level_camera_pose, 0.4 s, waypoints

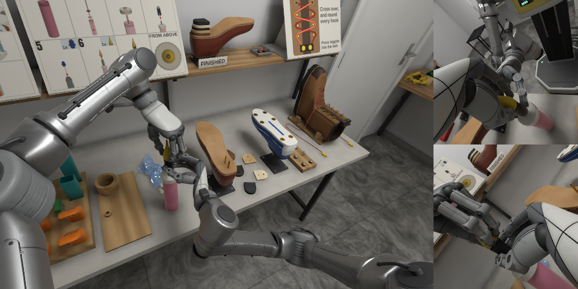R -102 494 452, -92 4 40, 40 0 92, 20, tips 15 30 134, 24 67 135, 6 66 135, -11 66 131. L -108 455 453, 0 100 1, -89 0 45, 18, tips 16 -33 134, 26 -67 135, 7 -68 136, -12 -47 60. Base. Camera 713, 5 67 74, 100 -7 0
R474623363408504540540500592020t500500500i500500500m500500500r500500500 L473614363500600501411500545018t500500500i500500500m500500500r500500500 B500500500

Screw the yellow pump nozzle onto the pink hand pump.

R475624363408504539539501592005t504529490i499487496m500488495r500497499 L473614363500600500416500555003t501476492i498512496m499513495
